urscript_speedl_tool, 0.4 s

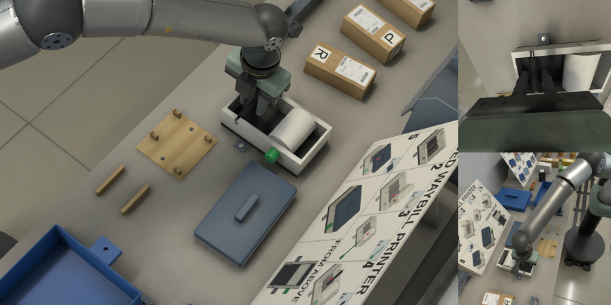R 105 1193 773, 0 100 0, 78 0 -62, 28. Base. Camera 1245, 4 87 49, 100 -5 0

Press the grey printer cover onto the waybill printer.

speedl(in_tool([-0.061, 0.043, -0.084, 0.00, 0.00, -0.01]), a=5)
rq_move(168)
set_base([0.000, 0.000, 0.000])
